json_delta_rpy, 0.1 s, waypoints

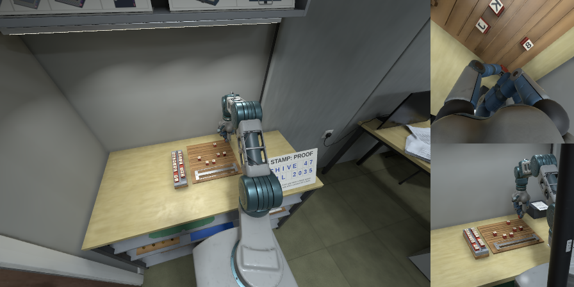R 708 -104 64, 1 0 -100, 100 -2 1, 13, tips 0 -16 157, -23 0 97, 0 16 157, 15 0 128. Base. Camera 19 143 752, 68 -17 -71, -24 -97 0

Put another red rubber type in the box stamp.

{"arm": {"position": {"x": -14.5, "y": 24.3, "z": 20.0}, "rotation": {"roll": 0.6, "pitch": 0.4, "yaw": -6.0}, "grip": 0.00, "thumb": {"thumb_x": 0.0, "thumb_y": 4.7, "thumb_z": -1.9}, "index": {"index_x": -0.7, "index_y": 0.0, "index_z": 1.6}, "middle": {"middle_x": 0.0, "middle_y": -7.9, "middle_z": -3.9}, "ring": {"ring_x": 3.2, "ring_y": 0.0, "ring_z": -3.0}}, "base": {"forward": 0.3, "left": 0.0, "turn_left": 0.0}}
